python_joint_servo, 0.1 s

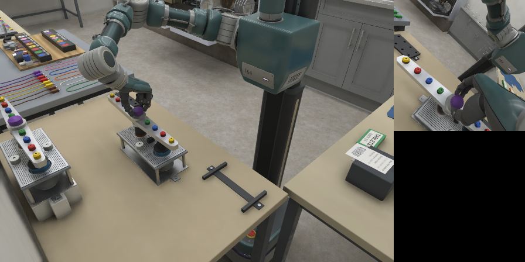R joints 109 31 -113 82 131 -110 -140, 479 -145 965, -1 0 -100, -99 -15 1, 28, tips 15 25 124, 24 67 125, 6 68 125, -10 42 56, -22 42 51. Torso joints 617. Base. Camera 834 558 1458, -52 -61 -60, -76 65 -1
arm.servo_j([1.906, 0.546, -1.969, 1.435, 2.290, -1.924, -2.450])
arm.gripper.move(0.028)
arm.move_thumb(0.015, 0.025, 0.124)
arm.move_index(0.024, 0.067, 0.125)
arm.move_middle(0.006, 0.068, 0.125)
arm.move_ring(-0.010, 0.042, 0.056)
arm.move_little(-0.022, 0.042, 0.051)
torso.move(0.617)
base.move(0.000, 0.000, 0.000)

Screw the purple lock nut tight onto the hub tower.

arm.servo_j([1.902, 0.626, -1.965, 1.432, 2.399, -1.800, -2.154])
arm.gripper.move(0.013)
arm.move_thumb(0.015, 0.034, 0.122)
arm.move_index(0.023, 0.064, 0.124)
arm.move_middle(0.006, 0.064, 0.124)
arm.move_little(-0.021, 0.041, 0.051)
